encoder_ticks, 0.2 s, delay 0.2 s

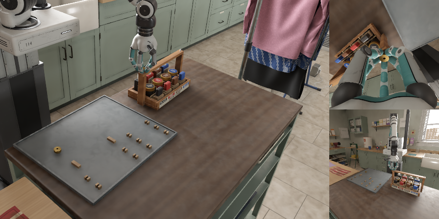R joints -27 28 109 0 43 -155, 511 229 1063, 0 0 -100, -100 -2 0, 20, tips 0 -17 146, 16 -5 146, 11 15 147, -10 15 147, -16 -6 147. Torso joints 822. Base. Camera 1215 -725 1683, -43 70 -57, 82 57 9
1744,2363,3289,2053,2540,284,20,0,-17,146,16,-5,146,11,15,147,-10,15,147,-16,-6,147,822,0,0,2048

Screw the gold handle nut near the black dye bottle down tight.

1743,2363,3291,2049,2534,832,6,0,-7,141,3,-1,139,1,3,138,-1,0,138,-1,1,138,822,0,0,2048
